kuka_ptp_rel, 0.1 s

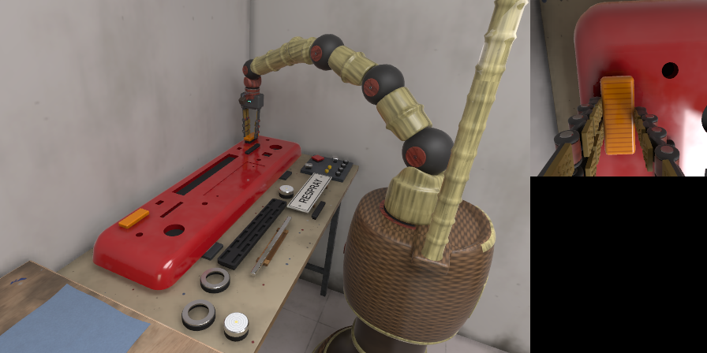R joints 26 50 13 48 0 68 64, 747 -350 931, 0 0 -100, -100 0 0, 33. Torso joints 192. Base. Camera 69 958 1471, 37 -81 -46, -90 -43 3

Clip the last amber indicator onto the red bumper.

PTP_REL {A1 -0.03, A2 0.15, A3 0.09, A4 -0.02, A5 0.00, A6 -0.21, A7 0.02}
GRIP(0.0)
